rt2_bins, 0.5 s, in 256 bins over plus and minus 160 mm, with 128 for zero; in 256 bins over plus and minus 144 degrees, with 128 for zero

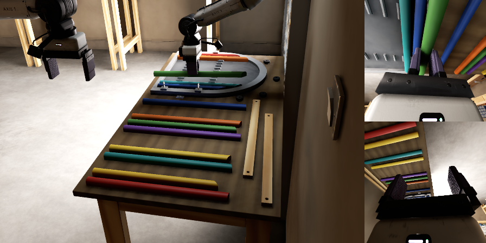R 443 74 298, 0 0 -100, 0 -100 0, 94. L -69 278 100, 10 4 -99, 100 0 10, 21. Base. Camera 1254 589 669, -83 -23 -50, -24 97 -6

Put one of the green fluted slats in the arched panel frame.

0 128 128 128 128 128 128 0 70 135 109 129 126 128 255 128 128 128
